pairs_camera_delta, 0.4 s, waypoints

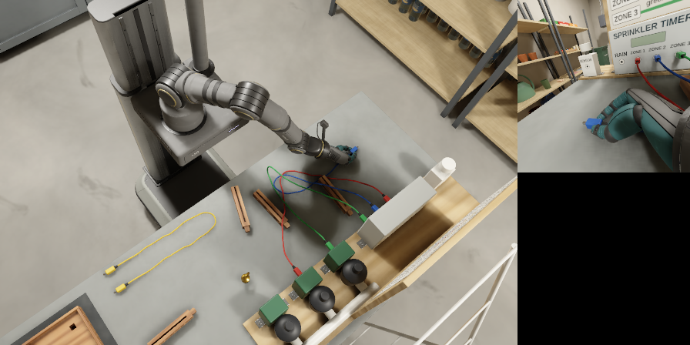R 318 -71 1533, 64 -22 74, 62 72 -32, 3, tips 12 27 104, 13 48 105, 5 37 55. Base. Camera 1350, 4 -43 -90

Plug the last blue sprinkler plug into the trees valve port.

position x=-3 y=-35 z=-79 rotation rx=-0.6 ry=+5.5 rz=+11.5 grip=-3 thumb thumb_x=+1 thumb_y=+12 thumb_z=-4 index index_x=+2 index_y=-12 index_z=-4 middle middle_x=+0 middle_y=+1 middle_z=-2
